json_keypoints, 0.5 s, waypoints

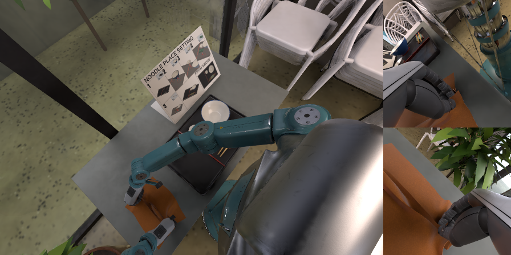R 498 164 814, 0 1 -100, 21 98 1, 0, tips 16 46 121, 22 57 125, 5 55 123. L 314 202 819, 0 0 -100, 22 98 0, 0, tips 14 -45 122, 21 -58 125, 4 -56 124. Base. Camera 222 61 1681, 23 -33 -91, -89 -46 -6
{"right": {"points": [498.1, 163.1, 934.2, 496.1, 154.0, 814.1, 500.4, 173.6, 814.2], "thumb": [16.4, 45.8, 121.4], "index": [21.7, 57.2, 124.6], "middle": [4.7, 55.0, 123.1]}, "left": {"points": [313.2, 202.6, 938.9, 315.7, 212.0, 818.9, 311.4, 192.5, 819.0], "thumb": [14.3, -45.0, 122.0], "index": [20.7, -57.8, 125.1], "middle": [4.4, -56.1, 124.0]}, "base": [0.0, 0.0, 0.000]}

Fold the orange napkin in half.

{"right": {"points": [500.0, 164.8, 930.2, 495.3, 143.3, 810.2, 504.7, 186.2, 810.2], "thumb": [15.1, 26.6, 124.5], "index": [21.3, 65.1, 125.5], "middle": [4.3, 65.2, 125.5]}, "left": {"thumb": [17.3, -56.4, 117.0], "index": [20.1, -46.1, 121.1], "middle": [4.8, -52.6, 122.0]}, "base": [-0.6, 0.0, 0.000]}
